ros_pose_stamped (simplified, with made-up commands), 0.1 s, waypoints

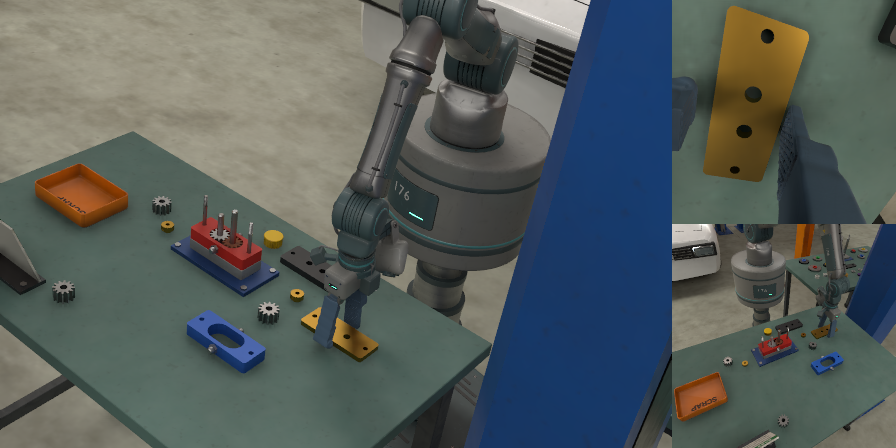R 515 225 19, -10 -2 -99, -98 -19 10, 68. Base. Camera 1520 1192 1170, -57 -60 -56, -77 63 12
pose: {position: {x: 0.5147, y: 0.2248, z: 0.0195}, orientation: {x: 0.772, y: -0.633, z: -0.032, w: 0.039}}
gripper: {position: 0.0677}
base: {forward: 0.0000, left: 0.0000, turn_left: 0.000}

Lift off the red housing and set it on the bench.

pose: {position: {x: 0.5166, y: 0.2073, z: 0.0583}, orientation: {x: 0.774, y: -0.632, z: -0.031, w: 0.035}}
